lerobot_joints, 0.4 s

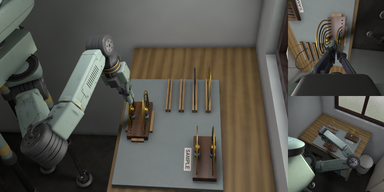R joints 45 103 -64 139 -76 93 -10, 525 154 160, 23 8 -97, -92 -30 -24, 2. Torso joints 556. Base. Camera 1046 -574 1126, -36 57 -74, 90 43 -10
{"j1.pos": 44.9, "j2.pos": 103.5, "j3.pos": -64.3, "j4.pos": 139.4, "j5.pos": -75.6, "j6.pos": 93.0, "j7.pos": -10.2, "grip.pos": 2, "t1.pos": 555.7, "forward.pos": 0.0, "left.pos": 0.0, "turn_left.pos": 0.0}

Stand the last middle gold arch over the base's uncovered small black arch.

{"j1.pos": 44.6, "j2.pos": 102.7, "j3.pos": -65.3, "j4.pos": 139.8, "j5.pos": -76.7, "j6.pos": 93.1, "j7.pos": -10.0, "grip.pos": 0, "t1.pos": 555.6, "forward.pos": 0.0, "left.pos": 0.0, "turn_left.pos": 0.0}
